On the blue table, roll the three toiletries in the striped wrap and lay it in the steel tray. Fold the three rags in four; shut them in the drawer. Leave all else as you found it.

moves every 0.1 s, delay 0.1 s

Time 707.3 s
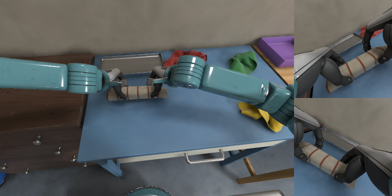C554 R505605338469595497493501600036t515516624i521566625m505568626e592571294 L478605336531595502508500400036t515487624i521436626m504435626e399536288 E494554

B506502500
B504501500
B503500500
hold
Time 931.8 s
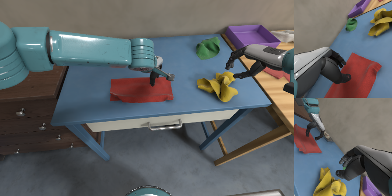C554 R574581338483594529453466582022t515528624i521565625m504565625e635532246 L507602348500600504465504406034t515478624i521429626m504429625e432536299 E494554

L484502489499518501500
L484502489499518500500
L484502490500518500500e477494493
L484503489500518501500
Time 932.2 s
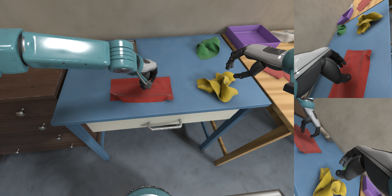C554 R574581338483594529453466582022t515528624i521565625m504565625e635532246 L500603343500600504442503419034t515478624i521429626m504429625e420535297 E494554

L484504489499517501500
L485506490499517501500
L487507492500518501500
L488509493500518501500
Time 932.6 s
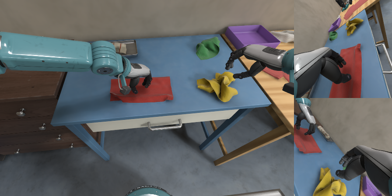C554 R574582338483594529453466582022t515528624i521565625m504565625e635532246 L494605339500600504423502436034t515478624i521429626m504429625e412533294 E494554

L489509494500517501500
L489510494500517501500
L490510494500518501500
L490510494500518500500
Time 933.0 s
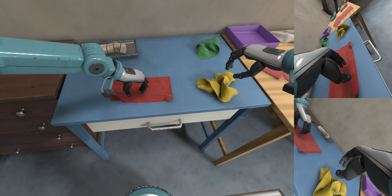C554 R574582338483594529453466582022t515528624i521565625m504565625e635532246 L489609336499600504409501458034t515478624i521429626m504429625e408535293 E494554

L490509495500517500500
L491508495500515500500
L495507497500510501500
L498507499e501502501
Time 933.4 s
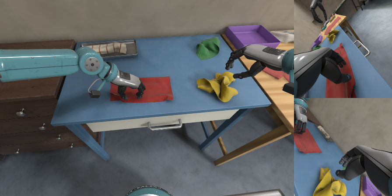C554 R574582338483594529453466582022t515528624i521565625m504565625e635532246 L485613334500600504402501481034t515478624i521429626m504429625e405542291 E494554

L500506499
L500505500
L500504500
L500504500
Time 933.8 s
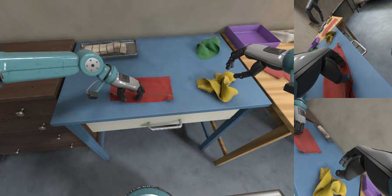C554 R574581338483594529453466582022t515528624i521565625m504565625e635532246 L484615333500600504401500485034t515478624i521429626m504429625e405543291 E494554

hold
hold
Lt500497500i500504500m500502500
Lt500495500i500506500m500505500
L500502500t500495500i500506500
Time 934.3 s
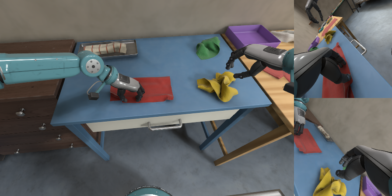C554 R574581338483594529453466582022t515528624i521565625m504565625e635532246 L484616333500600504401500485033t515478624i521429626m504429625e406544291 E494554

L500503500t500495500i500506500m500505500
Lt500496500i500506500m500505500
Lt500495500i500506500
Lt500495500i500507499m500505500
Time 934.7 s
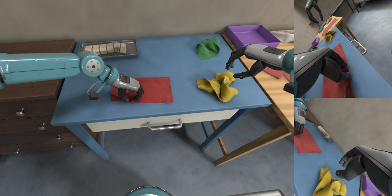C554 R574581338483594529453466582022t515528624i521565625m504565625e635532246 L484616333500600504401501485021t515472624i521437626m504436625e406544291 E494554

Lt500495500i500507499m500505500
Lt500495500i500506500m500505500
Lt500495500i500504500m500505500
Lt500494500i500505500m500505500
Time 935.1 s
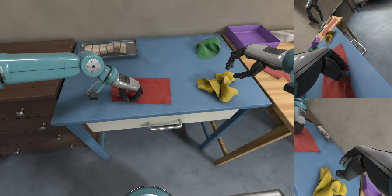C554 R574581338483594529453466582022t515528624i521565625m504565625e635532246 L484616333500600504401500485009t515467625i521444625m504442625e406544291 E494554

Lt500494499i500506499m500505500
Lt501493499i500506499m500505500
Lt501498500i500506499m500505500
Lt501497499i500501499m500506499
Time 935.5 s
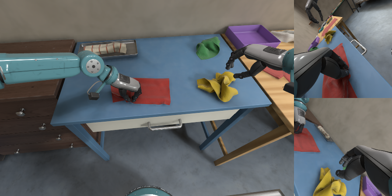C554 R574581338483594529453466582022t515528624i521565625m504565625e635532246 L484616333500600504401500485002t514464625i521448626m504447626e406544291 E494554

L499503500m500506499
Lt501489497i499505498m500502498
Lt501484496i499507498m500503498
L499502500t502480494i499509496m500504497
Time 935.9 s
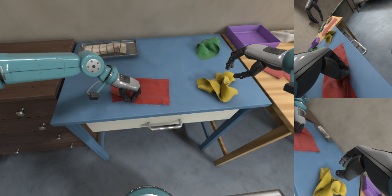C554 R574581338483594529453466582022t515528624i521565625m504565625e635532246 L484616333500600504401500485001t515467625i521451625m504450626e406544291 E494554

L500503500
Lm501504498
hold
L501502500
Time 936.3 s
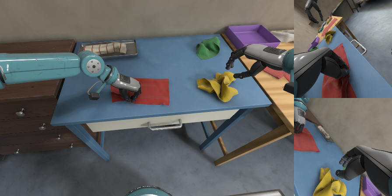C554 R574581338483594529453466582022t515528624i521565625m504565625e635532246 L485616333500600504401500485000t515463625i521451625m504450625e406544291 E494554

hold
L501503500
L501503500
hold
R500501500 L501502500
hold
L501503500
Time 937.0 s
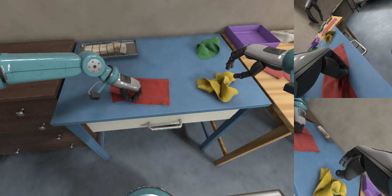C554 R574581338483594529453466582022t515528624i521565625m504565625e635532246 L485616333499600504401500485000t515463625i521451625m504450625e406544291 E494554

hold
hold
L501502500
hold
hold
L500503500
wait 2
L500501500
L499499500
L499496500
L499493500
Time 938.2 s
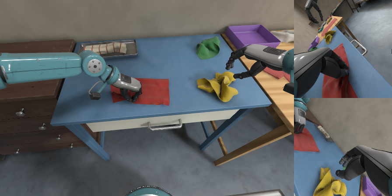C554 R574581338483594529453466582022t515528624i521565625m504565625e635532246 L485616333499600504401500485000t515463625i521451625m504450625e406544291 E494554

L499491501
L499491501499499500500
L498489502
L498488502
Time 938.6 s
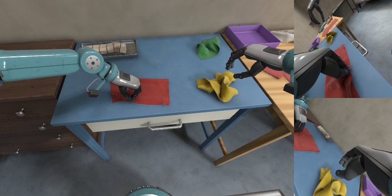C554 R574581338483594529453466582022t515528624i521565625m504565625e635532246 L485613333500600503401500484000t515463625i521451625m504450625e406542291 E494554

L498487502
L498486502
L498486503
L498487503
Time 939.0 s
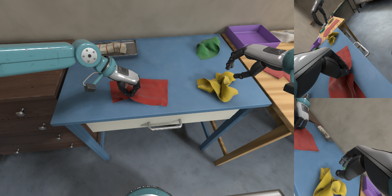C554 R574581338483594529453466582022t515528624i521565625m504565625e635532246 L484607334500600503401500484000t515463625i521451625m504450625e405540291 E494554

L498489503
L498492502e499493499
L499496501
R500500500
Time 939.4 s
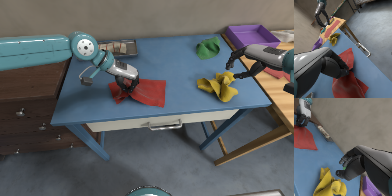C554 R574581338483594529453466582022t515528624i521565625m504565625e635532246 L483603335500600503401500484000t515463625i521451625m504450625e404537291 E494554

L500500500
hold
hold
L500497501
L500494502
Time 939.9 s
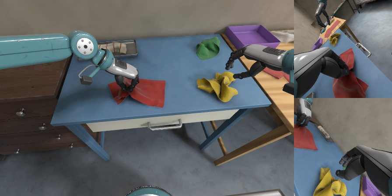C554 R574581338483594529453466582022t515528624i521565625m504565625e635532246 L483602336499600503401500484000t515463625i521451625m504450625e404537291 E494554

L501491503
L501489504
L501487505
L500487505
